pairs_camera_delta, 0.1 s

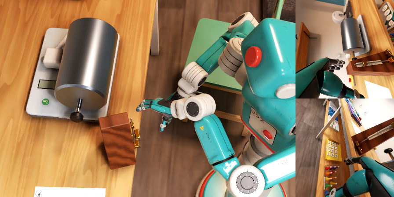R 89 51 1549, 4 48 87, -78 56 -28, 63, tips 10 -8 81, 16 69 82, 4 70 83, -6 27 44, -14 26 40. L 12 52 1286, -46 64 61, 66 71 -25, 63, tips 10 8 81, 14 -69 82, 3 -70 83, -8 -70 80, -19 -69 68. Camera 2155, -4 -48 -87

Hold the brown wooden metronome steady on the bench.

R: position x=+1 y=+8 z=+16 thumb thumb_x=+0 thumb_y=+0 thumb_z=+0 index index_x=+0 index_y=+0 index_z=+0 middle middle_x=-1 middle_y=+0 middle_z=+0 ring ring_x=+0 ring_y=+0 ring_z=+0 little little_x=+0 little_y=+0 little_z=+0 | L: position x=+0 y=+0 z=+0 rotation rx=+0.0 ry=-0.1 rz=+0.0
